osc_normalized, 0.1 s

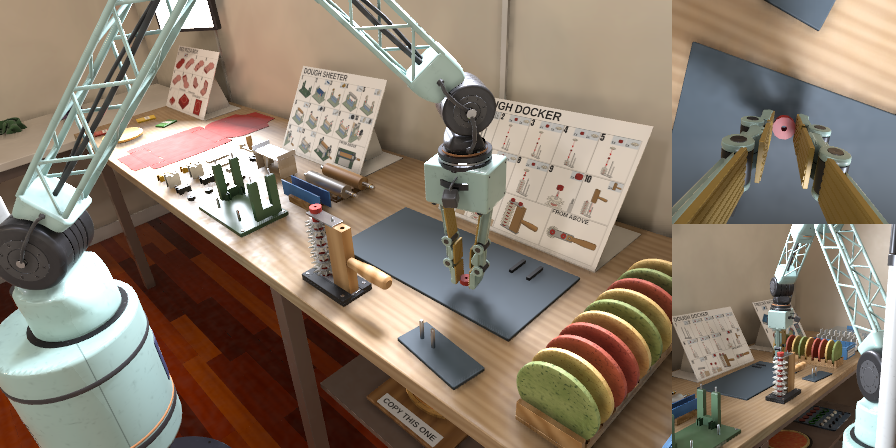R 636 -500 60, 1 0 -100, -20 98 -1, 25. Camera -23 -1017 672, 50 71 -50, 76 -63 -13

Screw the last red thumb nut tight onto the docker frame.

[-0.046, 0.065, 0.104, -0.005, -0.002, 0.217, 0.82]
